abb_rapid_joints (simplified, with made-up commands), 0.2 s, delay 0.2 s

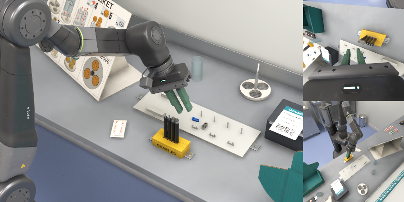R joints 31 27 93 -33 56 -5, 395 -385 141, -12 -46 -88, 11 88 -47, 19. Torso joints 422. Camera -609 -530 1062, 73 17 -66, 20 -98 -3
MoveAbsJ [31.1,26.8,92.8,-32.9,56.5,-5.4], v10, fine, tool0;
g_MoveTo 18.9;
Set_torso [421.9];

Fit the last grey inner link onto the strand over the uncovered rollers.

MoveAbsJ [33.6,27.2,91.3,-25.7,52.5,18.5], v150, fine, tool0;
